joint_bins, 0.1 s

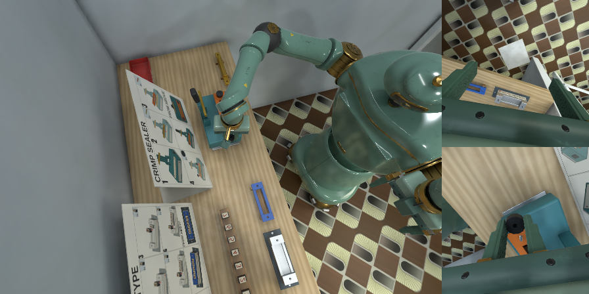R joints 136 27 -104 78 -106 112 -54, 641 -157 117, 0 -1 -100, 92 -39 0, 26. L joints 156 55 -78 119 -107 153 -167, 381 239 278, 0 0 -100, 0 100 0, 110. Torso joints 92. Base. Camera 794 150 876, -13 -35 -93, -92 38 -2

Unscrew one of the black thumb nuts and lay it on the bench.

121 126 131 128 123 124 168 0 128 128 128 128 128 128 128 255 128 128 128 128
